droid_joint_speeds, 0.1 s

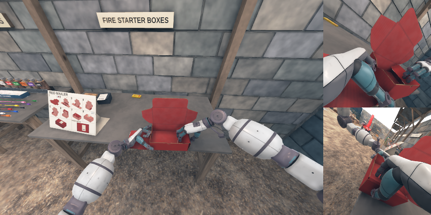R joints 68 47 -58 97 105 -60 -63, 642 -108 846, -1 24 -97, -4 97 24, 49, tips 21 24 153, 30 93 154, 6 94 154. L joints 23 25 -10 98 97 -39 -1, 658 111 815, 5 -95 -30, -99 -1 -15, 113, tips 37 27 146, 30 -52 80, 9 -161 148. Torso joints 481. Base. Camera 200 8 1456, 78 7 -62, 10 -100 0

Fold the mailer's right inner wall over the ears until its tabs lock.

[0.26, -0.08, -0.27, 0.06, -0.51, -0.21, 0.41, 0.71, 0.000, 0.000, 0.000, 0.000, 0.000, 0.000, 0.000, 0.000, 0.000, 0.01, 0.00, 0.00, 0.00, -0.01, 0.00, 0.01, 0.18, 0.000, 0.000, 0.000, 0.000, 0.000, 0.000, 0.000, 0.000, 0.000, -0.002, 0.000, 0.000, 0.00]
